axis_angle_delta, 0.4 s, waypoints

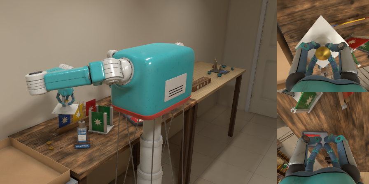R 426 -166 216, -12 6 -99, 36 -93 -10, 13, tips 0 -13 121, 13 0 120, 0 13 120, -12 0 120. L 462 204 208, 27 -13 -95, 54 -80 26, 23, tips 0 18 121, 18 0 121, 0 -19 121, -18 0 120. Base. Camera -800 1154 829, 58 -74 -33, -78 -62 3

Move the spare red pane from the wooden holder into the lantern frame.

right position: 7.3 8.1 0.0; rotation: -0.12 -0.08 -0.99 46.1; gripper: 2.5; thumb: 0.0 -0.6 0.3; index: 0.6 0.0 0.4; middle: 0.0 0.6 0.4; ring: -0.8 0.0 0.4
left position: 0.0 0.0 0.0; gripper: 0.9; thumb: 0.0 -0.8 -0.4; index: -1.7 -0.4 -0.9; middle: -0.1 2.0 -1.2; ring: 1.8 -0.4 -1.1
base: 0.0 0.0 0.0
